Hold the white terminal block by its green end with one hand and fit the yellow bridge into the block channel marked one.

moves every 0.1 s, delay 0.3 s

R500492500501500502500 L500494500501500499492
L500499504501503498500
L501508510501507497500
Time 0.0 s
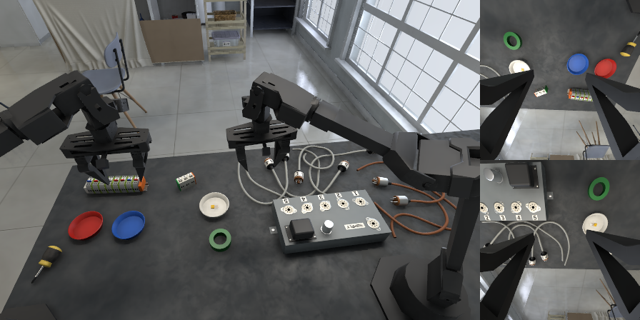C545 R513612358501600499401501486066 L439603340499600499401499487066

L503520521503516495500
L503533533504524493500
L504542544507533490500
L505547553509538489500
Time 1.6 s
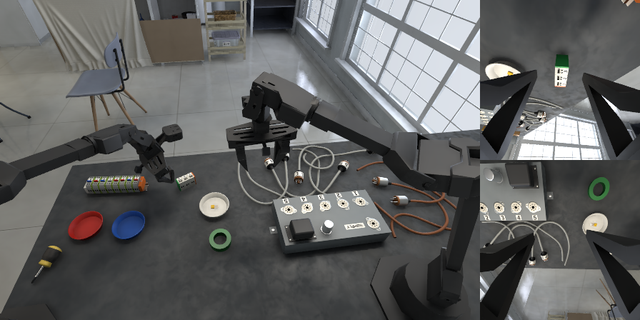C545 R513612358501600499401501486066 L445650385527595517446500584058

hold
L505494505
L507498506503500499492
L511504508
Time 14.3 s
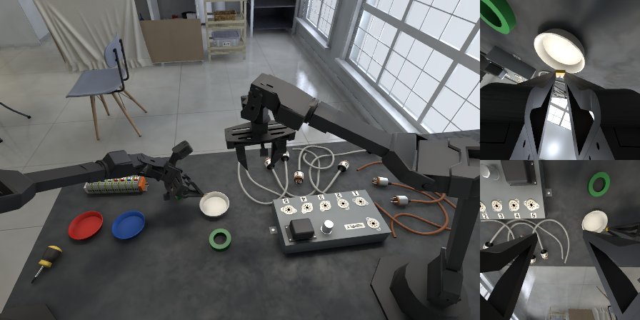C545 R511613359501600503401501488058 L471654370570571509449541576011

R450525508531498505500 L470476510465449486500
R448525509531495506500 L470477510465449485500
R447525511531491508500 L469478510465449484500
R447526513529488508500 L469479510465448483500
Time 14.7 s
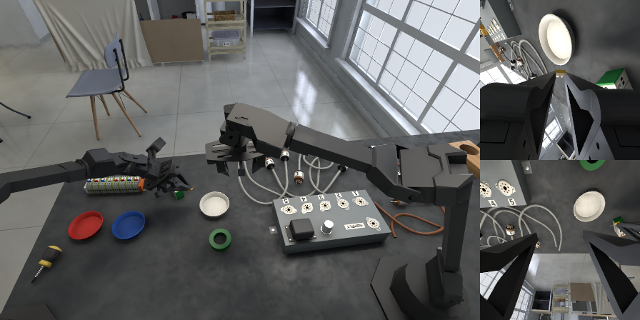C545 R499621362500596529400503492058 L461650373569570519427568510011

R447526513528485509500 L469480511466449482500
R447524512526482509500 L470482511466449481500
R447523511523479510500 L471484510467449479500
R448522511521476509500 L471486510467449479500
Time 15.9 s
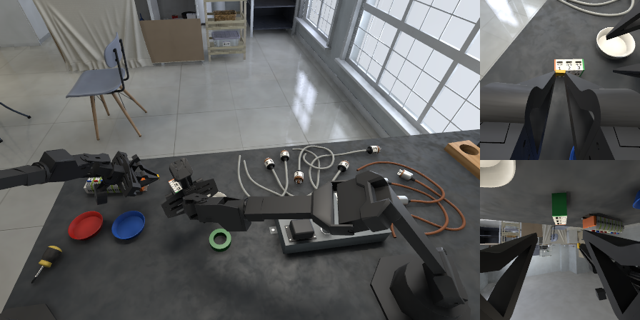C545 R455651371451553569418496443058 L436648380558570541555503417011

hold
hold
R498495505500501502500
R497499509500502503492
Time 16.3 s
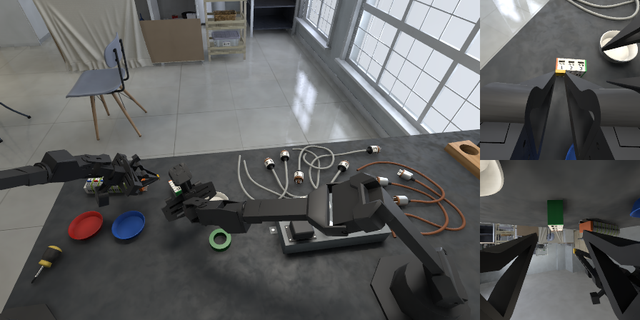C545 R454653371449553568419497442058 L436649381557571542557502418011

R495503515
R492505520499503504489
R490505523
R488504522
R488501518
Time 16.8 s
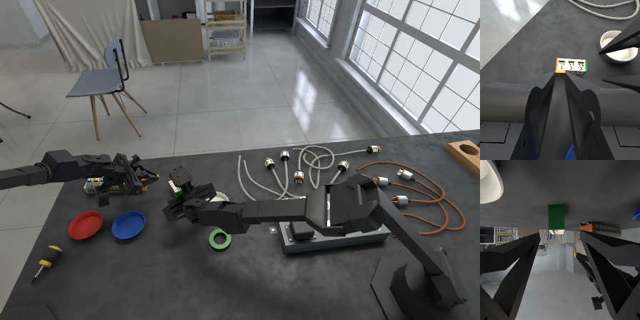C545 R453656372450553568418496443050 L436649381557571542557502418011

R490497513
R492493508
hold
hold
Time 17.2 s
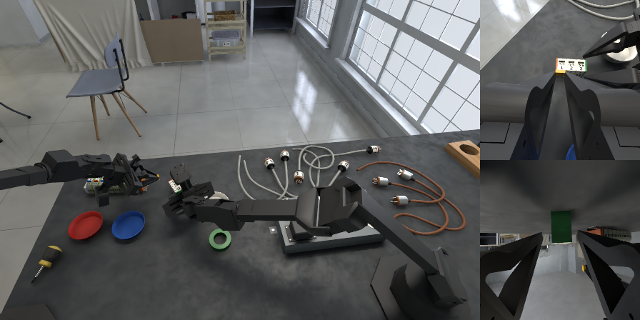C545 R451661378451554568417495444044 L436649381557571542557502418011

hold
R497491502501500502460
R498493502501500501460
R499493501501500501460
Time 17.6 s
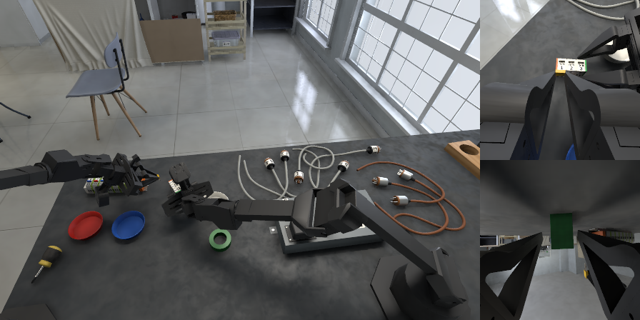C545 R450662380451554568417495444044 L436649381557571542557502418011

hold
hold
hold
L506495506
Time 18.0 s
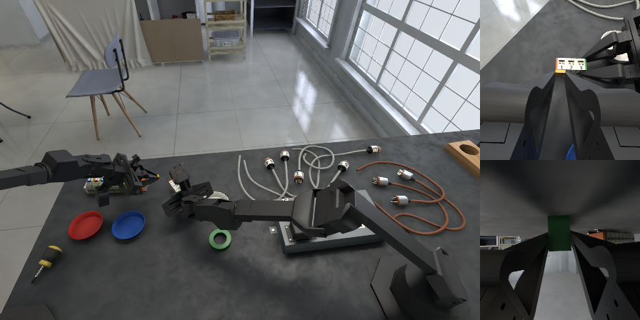C545 R450663380451554568417495444025 L436649381557571542557502418011

L510497508501500499500
L518500513
L524501516501501499500
L526503518501501499500
L524502517501501499500
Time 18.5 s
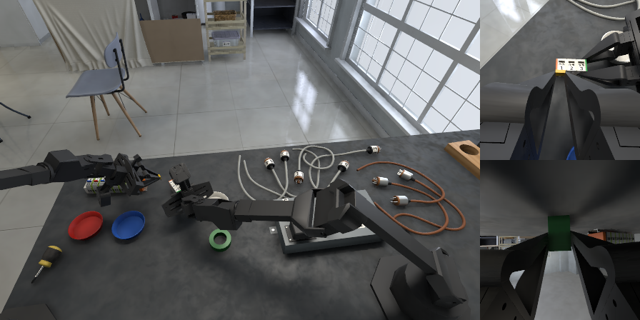C545 R450663380451554568417495444024 L437650382557571541557501418011

L518502514
L512501510
L506501505501500499500
L503500503
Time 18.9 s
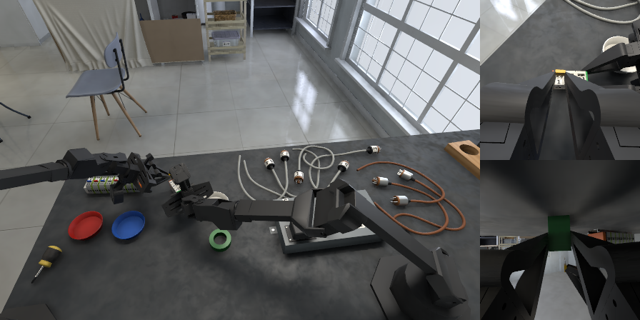C545 R450663380451554568417495444024 L445653386558571540556500417011

L501498502
hold
hold
L499498502
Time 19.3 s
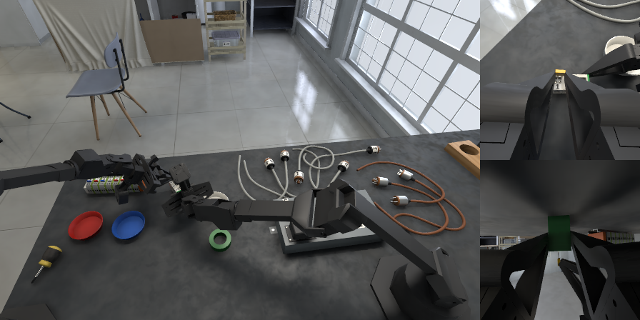C545 R450663380451554568417495444024 L446655386558571539556500417011

L499499503
L499500504501499500500
L499500504501499501500
hold
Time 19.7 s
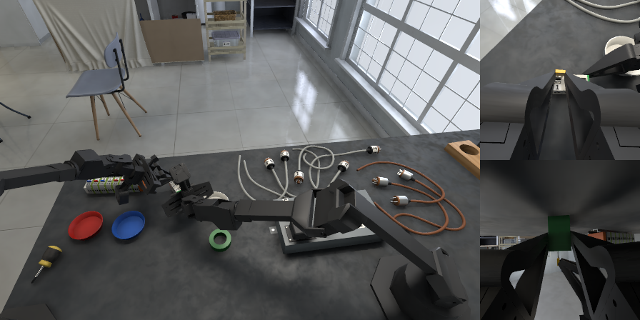C545 R450663380451554568417495444024 L446656386559571539556500417011

hold
hold
hold
L502495504502500499500
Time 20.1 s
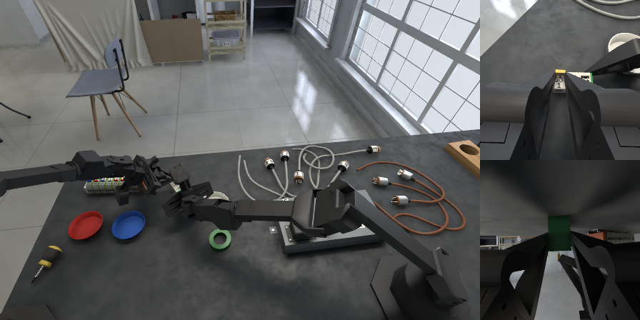C545 R450663380451554568417495444024 L446657386558572539556500417011

L502496504
hold
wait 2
L501496504
L501498504
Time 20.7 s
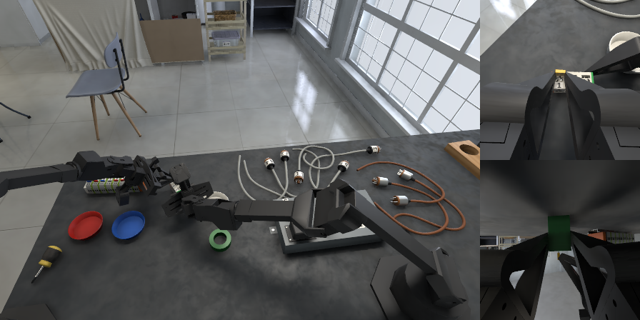C545 R450663380451554568417495444024 L446658387558572539556500417011

L501500503
R498491501 L501503502
L501506501
L500508500500500500500
hold
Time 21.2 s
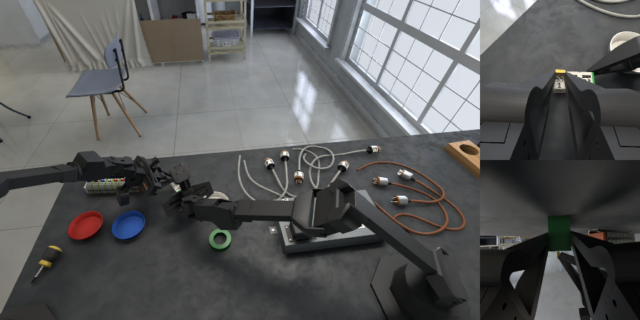C545 R450663380451554569417495445024 L446658387558571540556501417011

L500505499
hold
hold
L501494503501500500500
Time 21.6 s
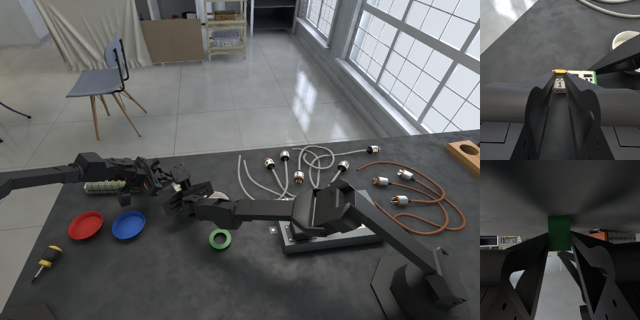C545 R451663380451554569417495445024 L446659387558570540556501417011

L503485507503500499510
L503483508503500499509
L503482508
hold
hold
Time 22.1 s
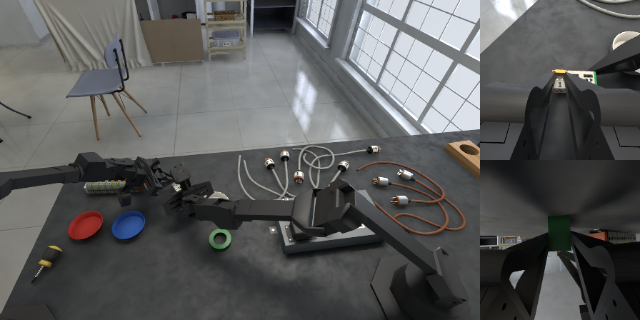C545 R451663380451554569417495445024 L446659387558571540557500418011

hold
L504480505504500498500
L506475506504501498500
L507469506
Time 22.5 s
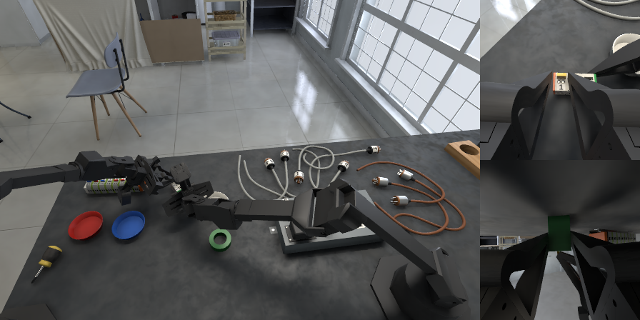C545 R451663380451554569417495445024 L446658388558571540556501417020

L508465506504501498491
L507466506
L506471506505501498482
L504484503503500499500
L503495501502500500500
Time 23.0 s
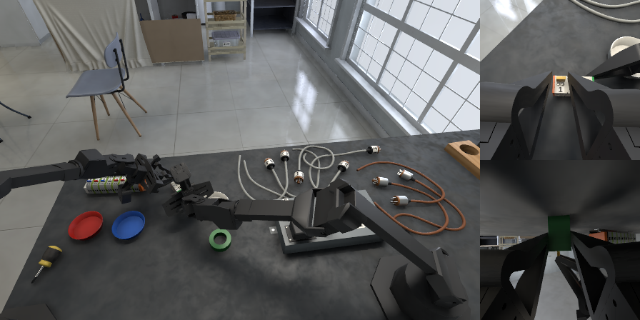C545 R451663380451554569417495445024 L447656388558571540556500417018

L503498501
L502499501501500500500
L501500501
L500499501
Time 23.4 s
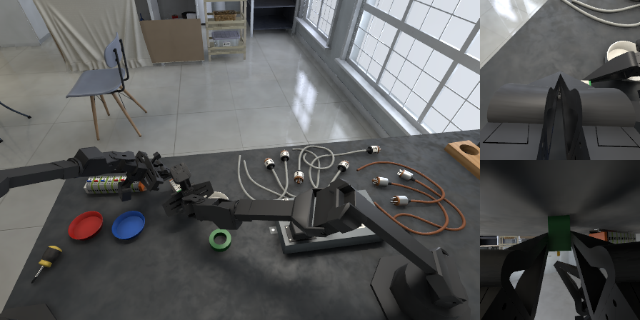C545 R451663380451554569417495445024 L448655389558571540556500417000

L500498501
hold
hold
L499497501
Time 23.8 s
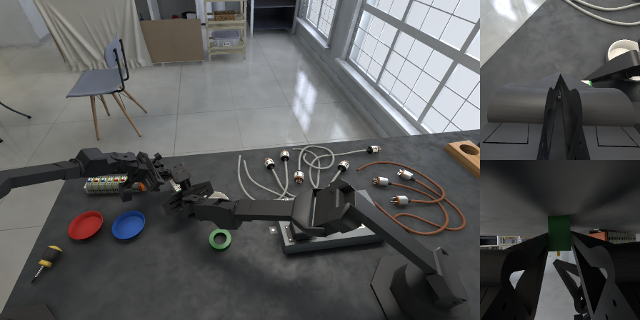C545 R451663380451554569417495445024 L448656389558571540556501417000

L498498500
L497499500500500501500
L497499500
L497498501500499501500
L498497501
hold
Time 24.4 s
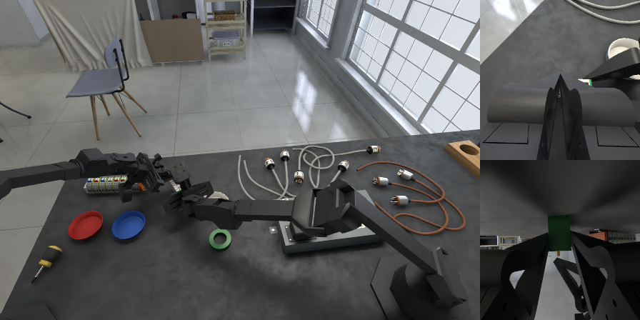C545 R451663380451554569417495445024 L448656388558571540556501417000

hold
L499497501
L498498501502499499500
L498503500501499499500
L497509498500500500500
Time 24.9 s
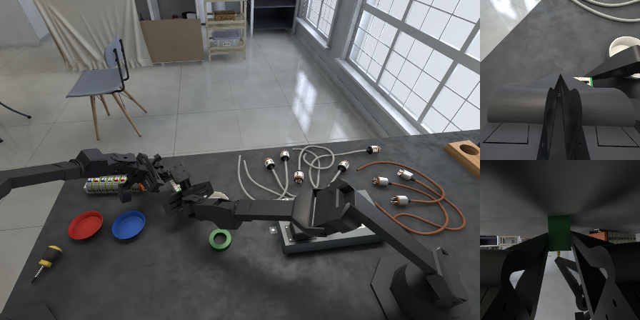C545 R451663380451554569417495445024 L447656388557572539556501417000

L496517494498500502500
L494526491496500503500
L493532489494501504500
L492536487493501504500
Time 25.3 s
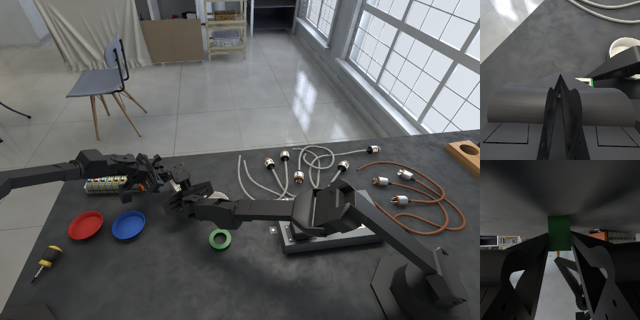C545 R451663380451554569417495445024 L447657388558571541556501417000

L492533487
hold
hold
L493526490494501504500
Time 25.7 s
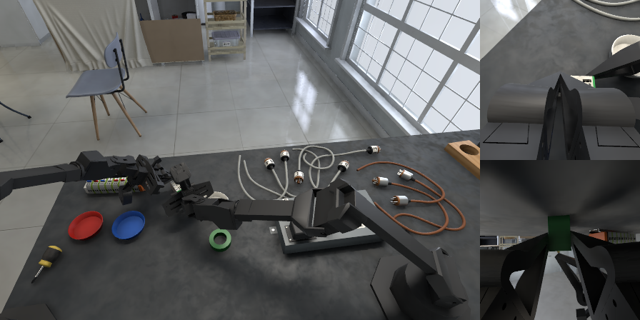C545 R451663380451554569417495445024 L447658388558571541557501418000

L493518493496501503500
L494512496497501502500
L496505498499501501500
L497499502500501500500
L498493504501501500521
L498492505501500499500
hold
